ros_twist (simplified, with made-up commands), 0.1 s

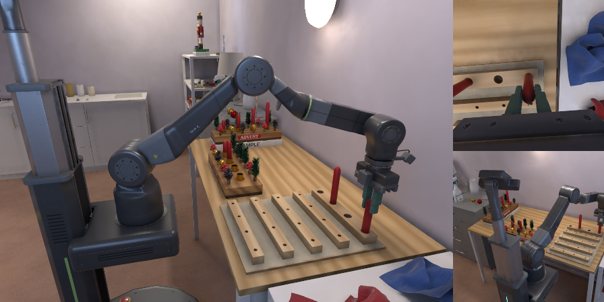R 712 -237 120, 0 0 -100, 1 -100 0, 22. Base. Camera 163 -826 550, 20 92 -35, 97 -22 -1

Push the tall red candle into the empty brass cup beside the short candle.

twist: {linear: {x: -0.001, y: 0.001, z: 0.037}, angular: {x: 0.00, y: 0.00, z: 0.00}}
gripper: {position: 0.020}
cmd_vel: {linear: {x: 0.000, y: 0.000}, angular: {z: 0.00}}
